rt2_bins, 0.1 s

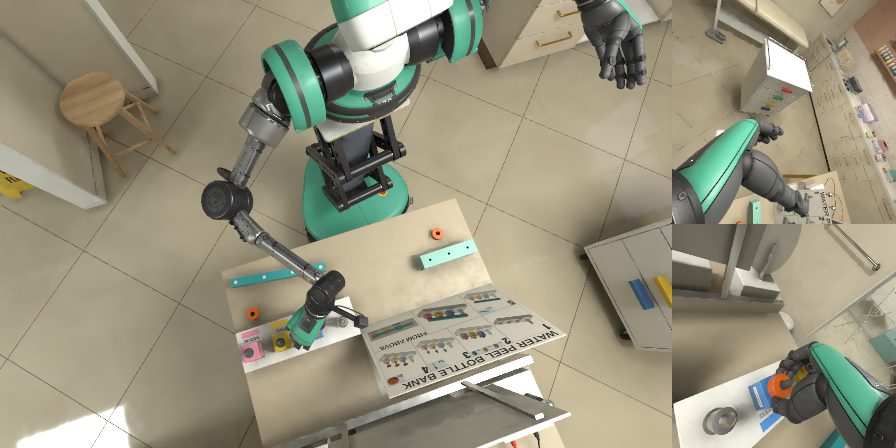R 529 -411 121, 1 0 -100, 48 -88 0, 29, tips 14 23 124, 24 68 126, 6 67 126, -10 41 57, -22 41 51. L 385 316 544, 86 -39 -34, -22 -87 44, 96, tips 15 12 123, 21 -106 124, 4 -106 125, -13 -107 122, -28 -104 102. Base. Camera 544 -348 1110, -24 12 -96, 45 89 0

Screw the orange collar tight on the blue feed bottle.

0 128 128 128 129 128 164 173 128 127 128 128 129 128 128 128 128 128 128 128 128 128 128 128 128 128 128 128 128 0 128 128 128 128 128 128 128 128 128 128 128 128 128 128 128 128 128 128
